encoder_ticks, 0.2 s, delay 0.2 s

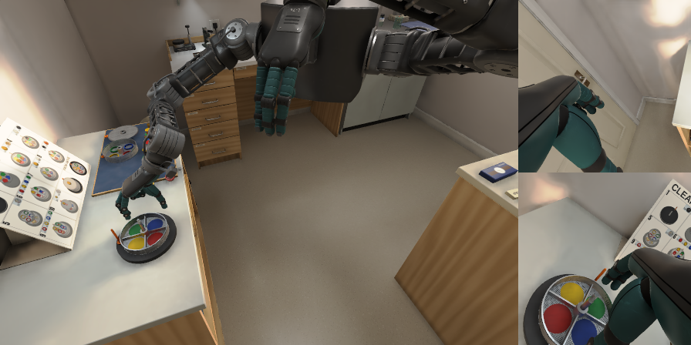R joints 45 47 -53 105 23 -95 88, 579 -300 975, 5 0 -100, 70 -71 4, 84, tips 15 -3 125, 23 97 126, 6 97 126, -10 40 65. L joints 113 34 -78 102 79 -96 66, 520 81 1339, 0 0 -100, -100 0 0, 96, tips 15 12 123, 21 -106 124, 4 -106 125, -13 -107 122. Torso joints 415. Base. Camera 872 220 1537, -66 -34 -67, -42 91 -4
2564,2583,1441,3238,2310,962,3044,84,15,-3,125,23,97,126,6,97,126,-10,40,65,3334,2434,1160,3210,2952,953,2804,96,15,12,123,21,-106,124,4,-106,125,-13,-107,122,415,0,0,2048

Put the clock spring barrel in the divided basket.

2551,2606,1450,3258,2318,965,3045,85,15,-3,125,23,97,126,7,97,126,-10,40,66,3334,2434,1160,3210,2952,953,2804,96,15,12,123,21,-106,124,4,-106,125,-13,-107,122,415,0,0,2048
